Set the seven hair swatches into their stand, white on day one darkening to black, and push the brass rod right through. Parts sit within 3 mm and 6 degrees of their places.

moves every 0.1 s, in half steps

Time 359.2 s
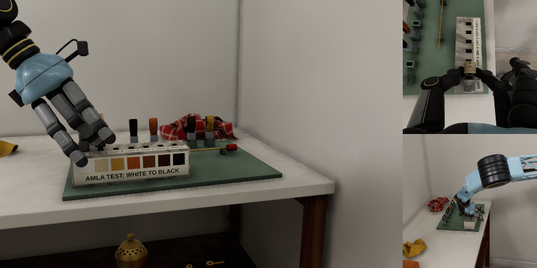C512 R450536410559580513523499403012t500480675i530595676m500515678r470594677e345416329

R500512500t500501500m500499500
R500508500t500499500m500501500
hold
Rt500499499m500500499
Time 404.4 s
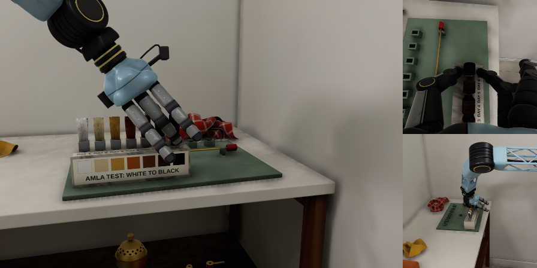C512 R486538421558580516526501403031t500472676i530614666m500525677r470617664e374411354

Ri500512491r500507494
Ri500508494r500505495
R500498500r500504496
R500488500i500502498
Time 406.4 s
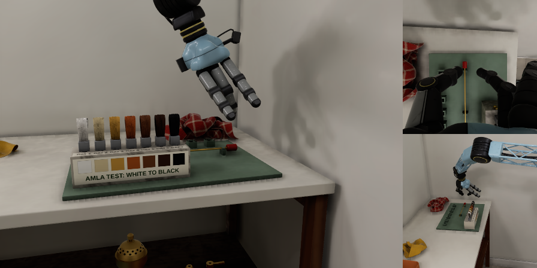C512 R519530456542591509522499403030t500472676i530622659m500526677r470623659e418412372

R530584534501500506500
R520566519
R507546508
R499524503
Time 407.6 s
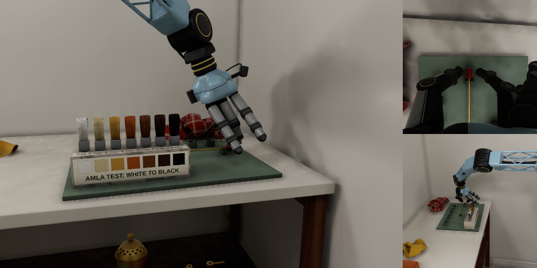C512 R523549460539592509523499403023t500474675i530623658m500521676r470620661e430429375

R500532500t500506499i500499501m500492498r500502498
R497520499t500499501i500502498m500503502r500505495
R500510500t500502501i500501499m500499502
R500504500t500503501m500499502
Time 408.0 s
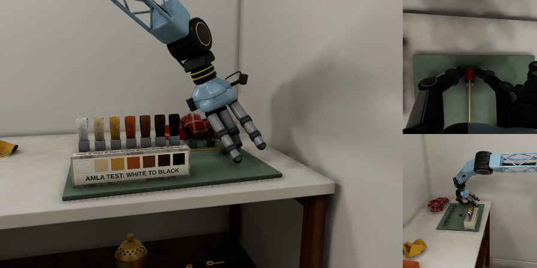C512 R522553460539592509523500403021t500476676i530624657m500521678r470620661e431432375

Rm500497501
Rt500505500m500495500
Rt500505500m500495500
Rt500501500m500498499
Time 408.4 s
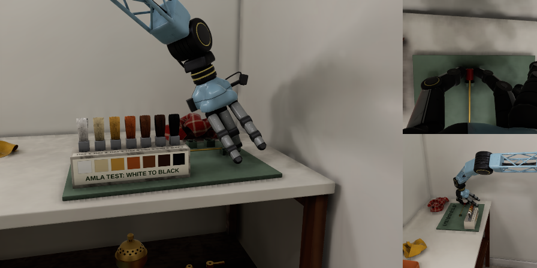C512 R522553460539592509523500403014t500480676i530625657m500518679r470619662e431433375

Rt500509496i500497503m500485493r500503497
R500494500t500518492i500493506m500471485r500499500
R500482500t500525488i500493506m500463479r500496503
R511472499i500492506m500464481r500495504
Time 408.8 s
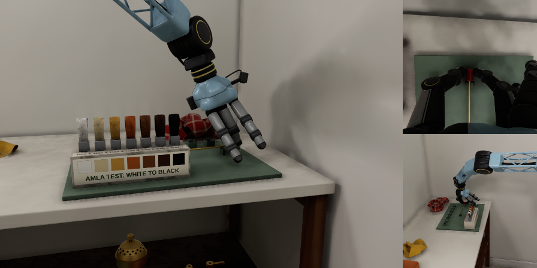C512 R523551460539592509523500403011t500481675i530619662m500515677r470613667e431432375

R530470497i500492506r500496503
R556476494i500492506r500497502
R576482492i500492505
R583486488499500503500i500492505r500499501
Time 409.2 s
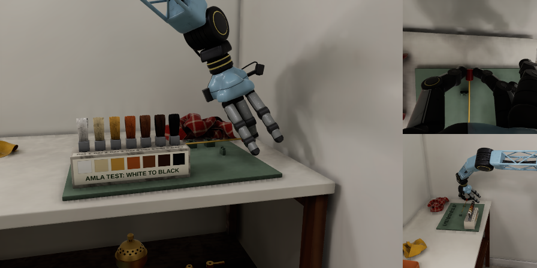C512 R534546458539592509523500403011t500481675i530609669m500515677r470607671e437429375

R583488481i500492505e570486502
R576490467i500492505
R563492449501500502500i500492505
R545494441
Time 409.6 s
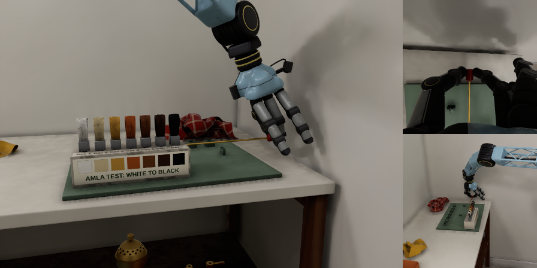C512 R548544451538592509524500403011t500481675i530600674m500515677r470608670e448425375

R532496439
R518498451
R510500465498500501500
R504498479
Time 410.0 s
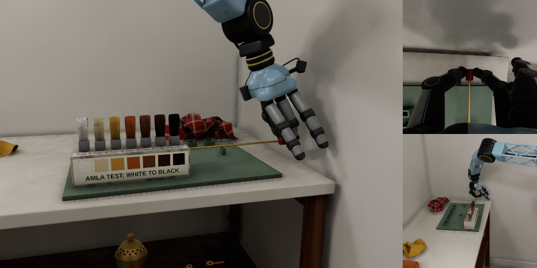C512 R552544442537592509524500403011t500481675i530598675m500515677r470608670e449418375

R503500489
hold
hold
hold
R498500501
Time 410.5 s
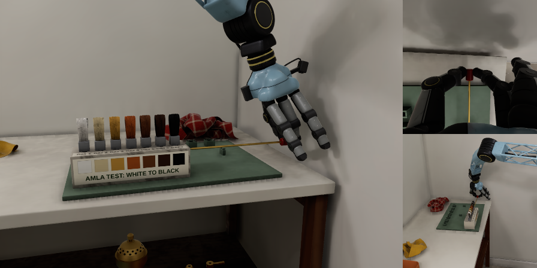C512 R552544441537592509524500403011t500481675i530598675m500515677r470608670e449417375

R496498500
R493498499
R492498498
R492500498
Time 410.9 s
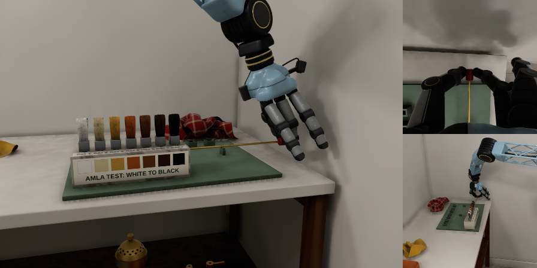C512 R551544440537592509524500403011t500481675i530598675m500515677r470608670e448417375

R492498498
R490498499
R489498497
R488500495
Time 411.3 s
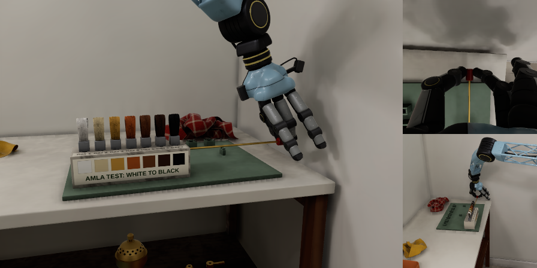C512 R550544440537592509523500403011t500481675i530598675m500515677r470608670e447416375

R485500494
R485500497
hold
hold
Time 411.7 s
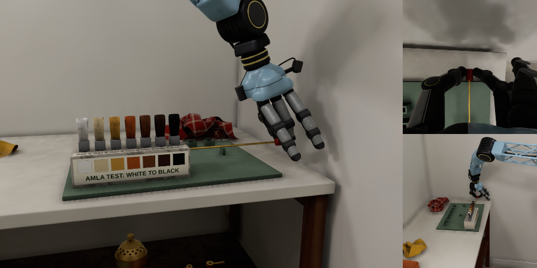C512 R549544440538592509523500403011t500481675i530598675m500515677r470608670e446416375

hold
R487500498
R482500496
R470500492
R459498488
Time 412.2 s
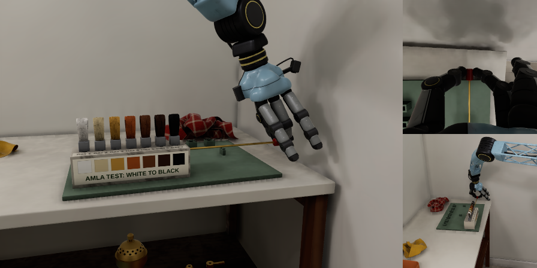C512 R547544439537592509523500403011t500481675i530598675m500515677r470608670e444415375

R447500486
R438500484
R432500481
R432498481499500503500e455470493
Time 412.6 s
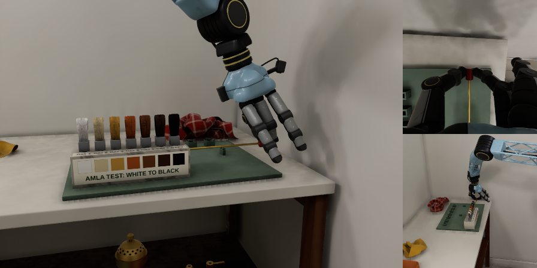C512 R538544436538592509524500403011t500481675i530598675m500515677r470608670e436411375

R432500481e457470492
R432502481e457474492
R430500482
R429500480
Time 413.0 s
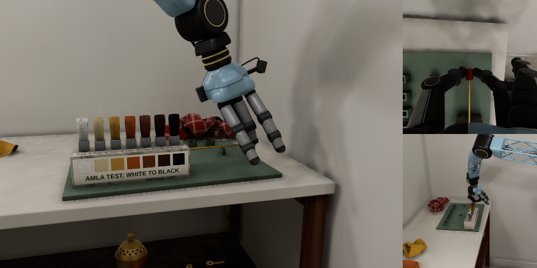C512 R526544433537592509524500403011t500481675i530598675m500515677r470608670e428406373

R431500479
R432500481
R430500482
R429500480
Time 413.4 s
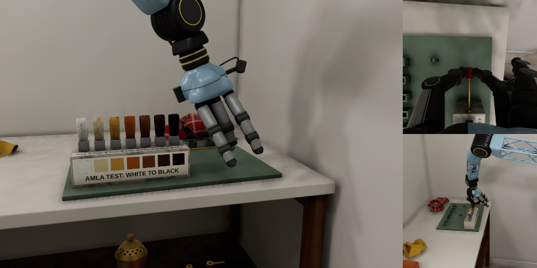C512 R514543430537592509524500403007t500483674i530598675m500513677r470608670e418403371

R429504480
R434512484t500513494m500473485
R451504486t500513495i500500499m500476487
R454504487t500508497i500501499m500482491r500501499
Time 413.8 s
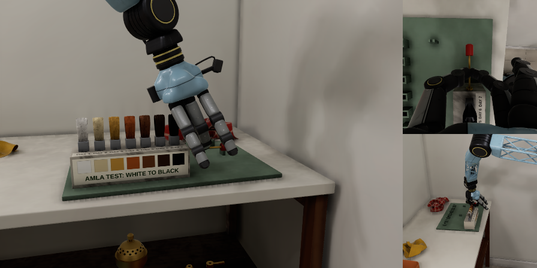C512 R502543426537593509524500403000t500490672i530598675m500506674r470608670e409400368

R463504491t500496502i500525483m500501501r500515488
R471504493t500495502i500523486r500513490
R481504495t500497502i500521486m500501501r500512490
R489504497i500505496m500500501r500503498
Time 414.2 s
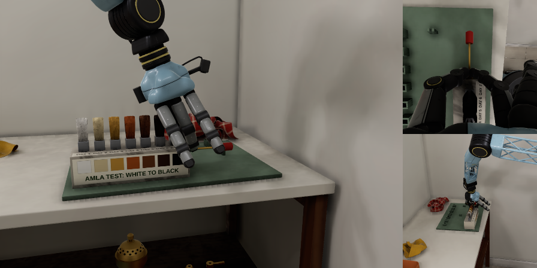C512 R496544424537593509524500403000t500487673i530620661m500507675r470620661e404399367

R498502501r500499501
R501504502i500499500
R505504502i500503497m500499500r500499501
R508504502m500500499r500501499
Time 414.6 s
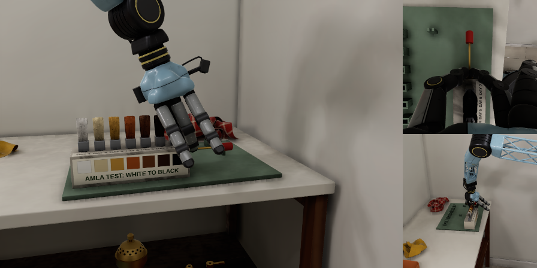C512 R496544424536593509524500403000t500487674i530616664m500507676r470620661e404399367

Rt500499500i500506495m500501500r500501499
R505502502t500498500
Rm500501500
Rt500496500m500503500
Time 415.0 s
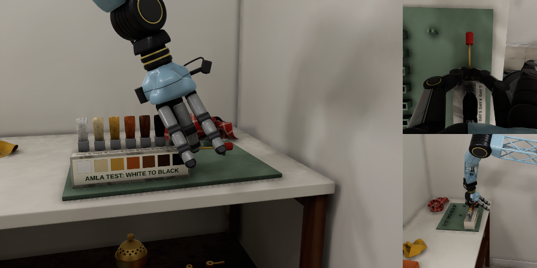C512 R497544425536593509524500403000t500486674i530619662m500509676r470621660e405400367

Rt500492500i500504496m500510500r500501499
Rt500490501i500505496m500515502r500503498
Rt500491501m500512502r500503497
Rt500494501
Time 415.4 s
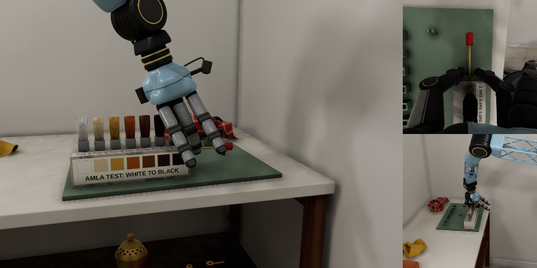C512 R497544425536593509524500403021t500477675i530620661m500522677r470623658e405400367

R503494501t500501501i500504496m500498501r500501498
R508482502501500497500t500503501i500503497
R520470507
R536466512t500504500m500496500
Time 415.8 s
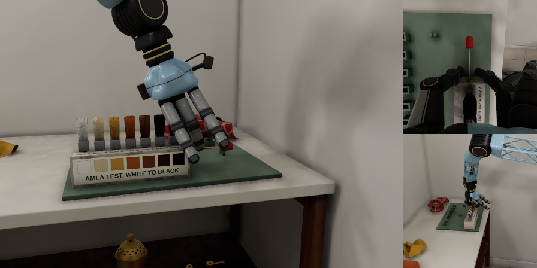C512 R499541425538592509524500403019t500478676i530621660m500520678r470619662e405399367

R561470519t500505500m500495500
R580480524501500497500t500505500
R588494526t500505500m500495500e565512519
R582508523501500497500t500505500m500495500
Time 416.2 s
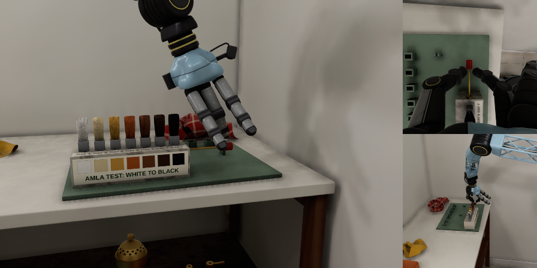C512 R513537430539592509524500403010t500483676i530621660m500516678r470619662e414399370

R569518521t500505500m500495500
R542530513t500505500m500495500
R517534506t500505500m500495500
R497530499t500505500m500495500
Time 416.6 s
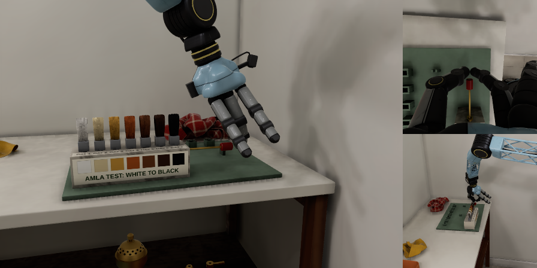C512 R523542433539592509523499403000t500488676i530621660m500510678r470619662e423406373

R492518498t500503499i500503497m500495498r500505496
R494508497t500506498i500499501m500491496r500501500
Rt500504499i500497503m500494498r500498501
Rm500495498r500496503
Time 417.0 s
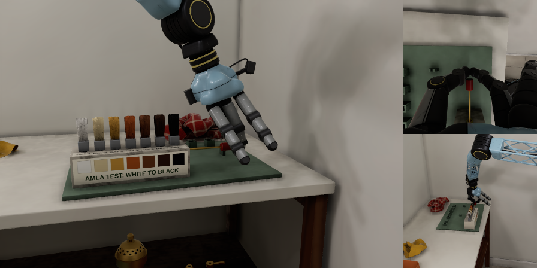C512 R522545432539592509523500403000t500490676i530619662m500509678r470619662e423407373

R500500500t500503499i500498502r500495504
Rr500493505
R496500500r500495504
R494500501m500495498r500497502
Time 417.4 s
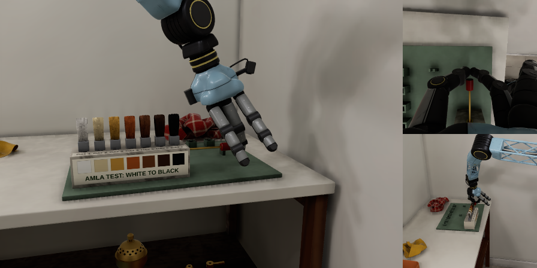C512 R522545432539592509523500403000t500490676i530616665m500509678r470613667e423407373

R491500500r500498501
R490500499t500502498i500501499r500499500
R489500497r500499501
R489500497m500496498
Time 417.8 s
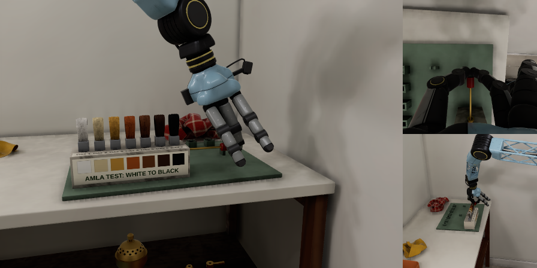C512 R520545432539591509523500403000t500489676i530614666m500509678r470611667e421407372

R486500496t500506497m500491496
R484500495t500511495i500502498m500484492r500498501
R481500495t500514494i500499500m500479490r500497502
R479500496i500498501r500495503
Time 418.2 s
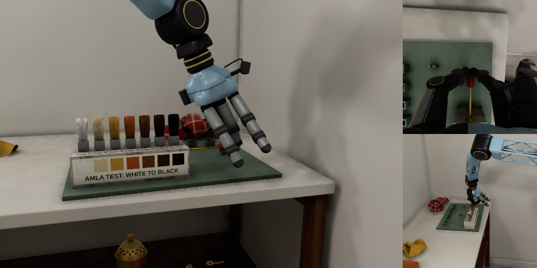C512 R519545431540591509523500403000t500489675i530611668m500508678r470609669e420407372

Rt500514494i500499501r500493504
Ri500501499m500480490
Ri500502499r500494503
Rr500494503
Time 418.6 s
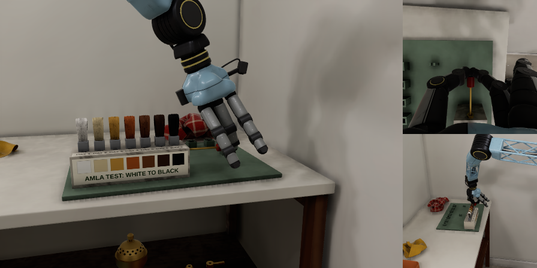C512 R518545431539591509523500403000t500490676i530606672m500508678r470603673e419407372

Rr500494503
R489500497r500495502
R484500495i500501499r500496502
R473500492r500497501
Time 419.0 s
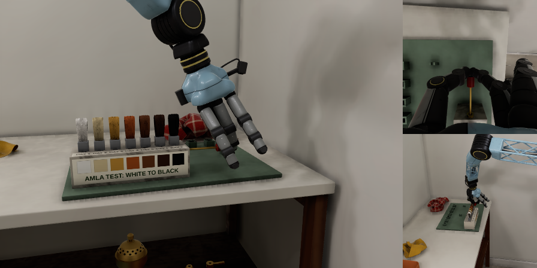C512 R517545431539591509523500403000t500490676i530607671m500508678r470596676e418406372

R462500489
R452500488
R448500485
R447500484
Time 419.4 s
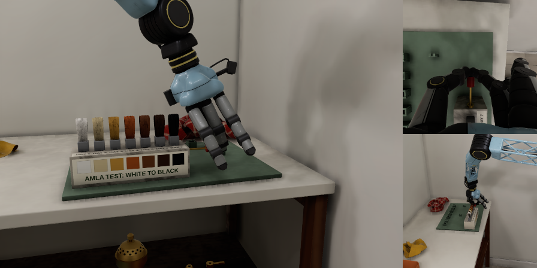C512 R511545429540591510523500403000t500490676i530603674m500508678r470595676e413405370

R448500485
R451500486
R458500487
R466500489
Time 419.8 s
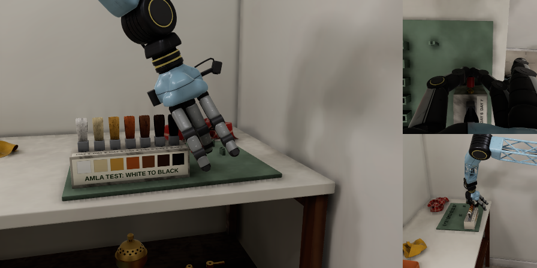C512 R503545427540591510523500403000t500490676i530603674m500508678r470595676e407403368

R476500493
R484502495
R492502498
R497500499
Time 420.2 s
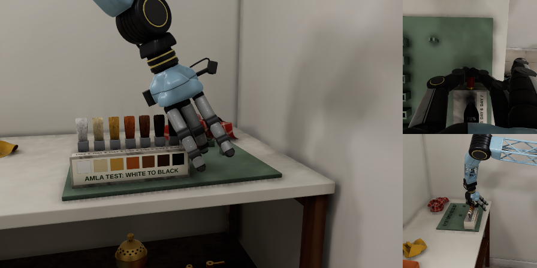C512 R501545426540591510523500403000t500490676i530603674m500508678r470595676e405403368

R505500502
R511500503
hold
hold
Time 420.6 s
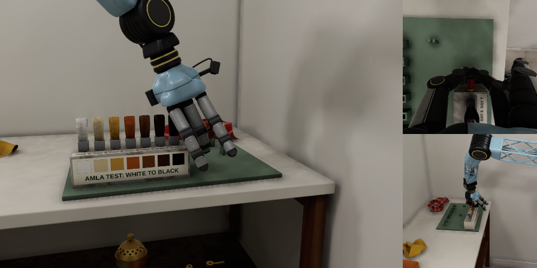C512 R503545427539592509524500403000t500490675i530603674m500508678r470595676e407403368

R500500500
hold
R502500499i500506496
R505494502t500506496i500510493m500488493r500506497
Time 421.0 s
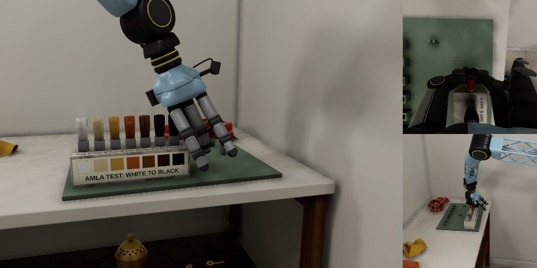C512 R503545427539592509524500403000t500490675i530603673m500508678r470595676e407403368

R511484503t500490500i500517488m500507499r500518490
R520466507t500481500i500514490m500524500r500522487
R527452508t500474501i500518485m500527501r500522486e520466498
R530436508i500510491r500516488
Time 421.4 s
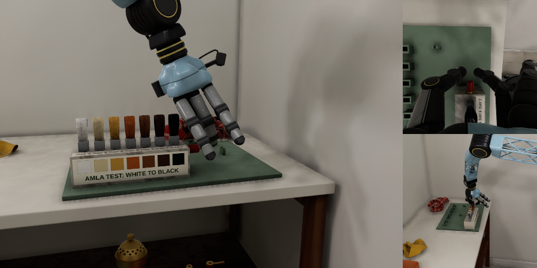C512 R506539428539592509524500403025t500476676i530618663m500524678r470615664e409400368

R530426508m500510500
R525426509m500503500
R522432506r500504496
R519448505
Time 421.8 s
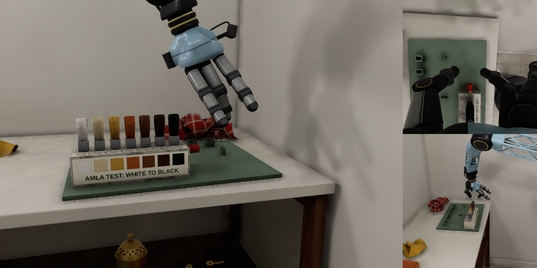C512 R512525430539592509524500403047t500463676i530624657m500534678r470621660e411391367

R514464504
R508482502
hold
hold
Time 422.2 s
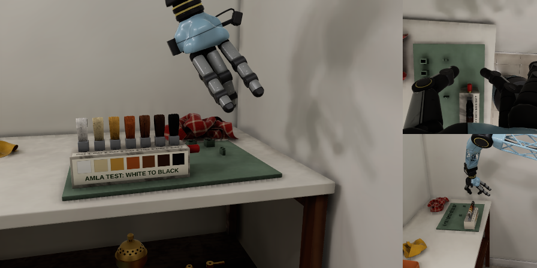C512 R514520430539592509523500403048t500463676i530624657m500534678r470622660e412388366

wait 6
R500498500
hold
hold
hold
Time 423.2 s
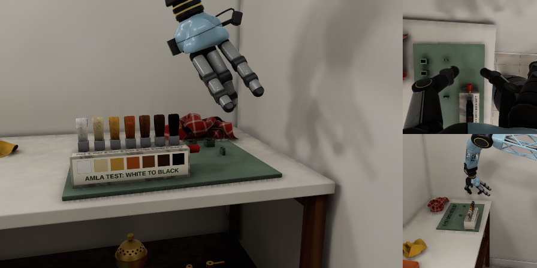C512 R514520430539592509523500403048t500463676i530624657m500534678r470622660e412388366

hold
hold
hold
hold
